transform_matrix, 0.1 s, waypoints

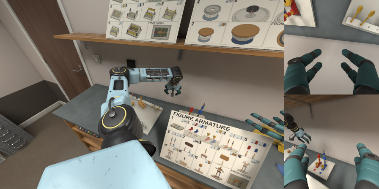R 642 164 337, 21 98 -8, 98 -21 0, 112, tips 19 -66 131, 19 66 131, -19 66 131, -19 -66 131. L 477 574 219, 32 36 -87, -82 57 -6, 46, tips 19 31 131, 19 -31 131, -19 -32 131, -19 32 131. Base. Head 72 38. Camera 80 85 655, 23 75 -62, 95 -30 0
right matrix: 0.021 0.978 0.206 0.642 0.078 -0.207 0.975 0.164 0.997 -0.005 -0.081 0.337; gripper: 0.112; thumb: 0.019 -0.066 0.131; index: 0.019 0.066 0.131; middle: -0.019 0.066 0.131; ring: -0.019 -0.066 0.131
left matrix: -0.480 -0.816 0.322 0.477 -0.733 0.575 0.364 0.574 -0.482 -0.061 -0.874 0.219; gripper: 0.046; thumb: 0.019 0.031 0.131; index: 0.019 -0.031 0.131; middle: -0.019 -0.032 0.131; ring: -0.019 0.032 0.131
base: 0.000 0.000 0.000
head: 1.264 0.668

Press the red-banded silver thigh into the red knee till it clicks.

right matrix: 0.022 0.976 0.218 0.643 0.078 -0.219 0.973 0.164 0.997 -0.004 -0.081 0.338
left matrix: -0.258 -0.953 0.158 0.390 -0.858 0.301 0.417 0.664 -0.445 -0.027 -0.895 0.199; index: 0.019 -0.032 0.131
head: 1.258 0.669
